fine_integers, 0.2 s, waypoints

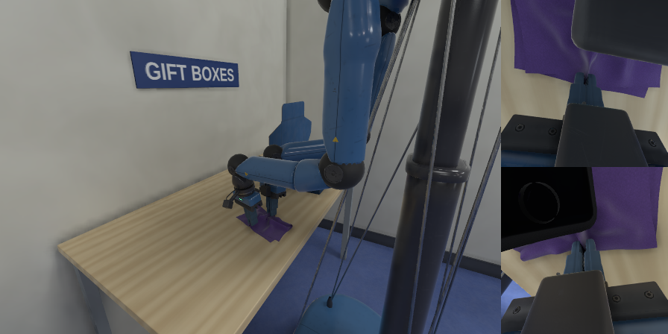R 341 55 29, 2 5 -100, 97 -26 0, 7. L 366 148 30, -5 -20 -98, -97 26 -1, 4. Base. Camera -65 743 471, 56 -77 -31, -82 -57 -4
34084,5493,2927,-24701,-18901,-703,666,36572,14769,3004,18096,-23587,1960,402,0,0,0

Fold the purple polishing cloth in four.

34685,5371,5401,-24531,-19113,-697,610,36992,14788,5478,18307,-23435,1981,0,-3,-4,0
